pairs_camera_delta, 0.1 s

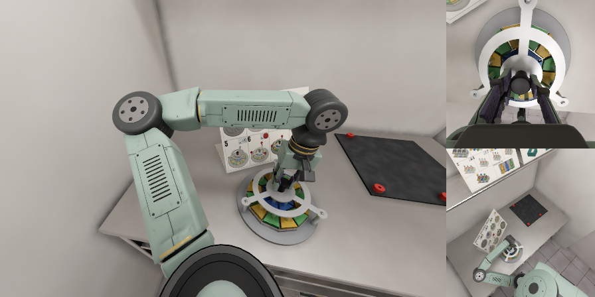R 186 107 461, -3 74 67, 99 9 -6, 34. Base. Camera 509, 0 -73 -68

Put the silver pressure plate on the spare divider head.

position x=+0 y=+2 z=+2 rotation rx=+0.2 ry=+0.0 rz=+0.0 grip=-34 | base forward=+0 left=+0 turn_left=+0.0
